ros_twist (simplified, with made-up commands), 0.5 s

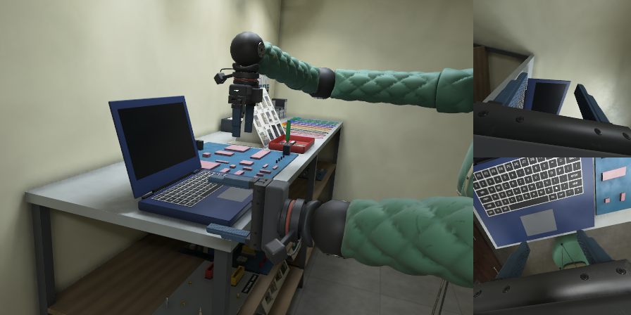R 725 109 192, 0 0 -100, 1 -100 0, 80. L 631 468 118, 100 0 -1, 1 0 100, 80. Base. Camera 391 999 343, 35 -91 -23, -93 -37 6

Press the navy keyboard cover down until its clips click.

right_twist: {linear: {x: 0.001, y: 0.000, z: 0.000}, angular: {x: 0.00, y: 0.00, z: 0.00}}
right_gripper: {position: 0.080}
left_twist: {linear: {x: 0.001, y: 0.004, z: 0.002}, angular: {x: 0.00, y: 0.00, z: 0.00}}
left_gripper: {position: 0.080}
cmd_vel: {linear: {x: 0.000, y: 0.000}, angular: {z: 0.000}}
